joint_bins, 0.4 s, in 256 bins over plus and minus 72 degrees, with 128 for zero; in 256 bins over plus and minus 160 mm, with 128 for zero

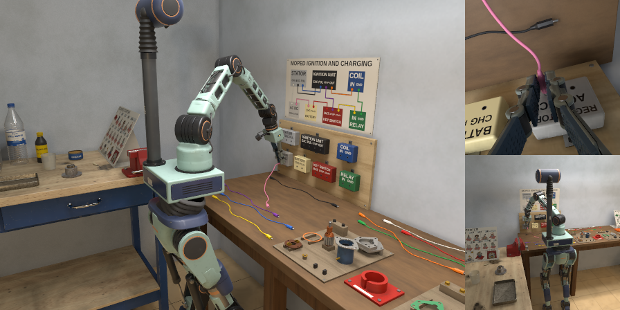R joints -35 48 -14 86 2 30 26, 634 241 105, 34 -1 -94, 1 100 -1, 11. Torso joints 405. Base. Camera -521 -1186 599, 50 83 -25, 86 -52 0

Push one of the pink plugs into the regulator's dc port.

130 130 129 123 128 130 127 0 128 128 128 128
